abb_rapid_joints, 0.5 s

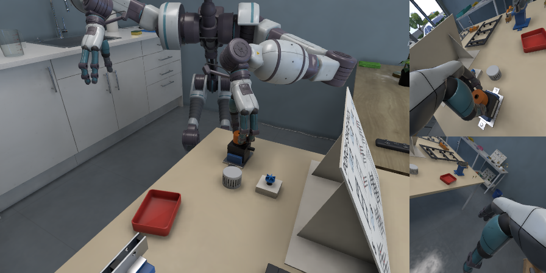R joints 37 116 5 133 82 -51 56, 593 -359 982, 0 0 -100, 100 0 0, 119, tips 21 -14 152, 30 130 154, 6 130 155. L joints 109 44 -71 115 44 -102 88, 758 163 847, 0 -1 -100, -89 -46 1, 36, tips 23 -29 153, 34 -85 155, 9 -85 155. Torso joints 279. Base. Camera 1468 123 1240, -86 -9 -50, -11 99 0
T_ROB_R: MoveAbsJ [37.0,115.6,4.5,133.4,81.6,-51.3,55.8], vmax, fine, tool0;
T_ROB_R: g_MoveTo 119.0;
T_ROB_R: Set_thumb [21.3,-13.5,151.9];
T_ROB_R: Set_index [30.0,129.6,153.6];
T_ROB_R: Set_middle [5.7,130.2,154.5];
T_ROB_L: MoveAbsJ [109.0,44.4,-71.1,115.5,44.2,-101.7,88.1], vmax, fine, tool0;
T_ROB_L: g_MoveTo 35.6;
T_ROB_L: Set_thumb [22.7,-29.2,153.2];
T_ROB_L: Set_index [34.4,-85.5,154.9];
T_ROB_L: Set_middle [8.8,-84.9,154.7];
Set_torso [278.8];
Set_base [0.0,0.0,0.0];

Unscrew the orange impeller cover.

T_ROB_R: MoveAbsJ [37.0,115.5,4.4,133.4,81.6,-51.2,55.7], vmax, fine, tool0;
T_ROB_L: MoveAbsJ [109.3,40.5,-71.5,113.3,43.1,-111.5,98.8], vmax, fine, tool0;
T_ROB_L: g_MoveTo 43.5;
T_ROB_L: Set_thumb [22.6,-24.2,153.1];
T_ROB_L: Set_index [34.7,-91.1,155.0];
T_ROB_L: Set_middle [8.8,-90.6,154.9];
Set_base [0.1,0.1,0.0];
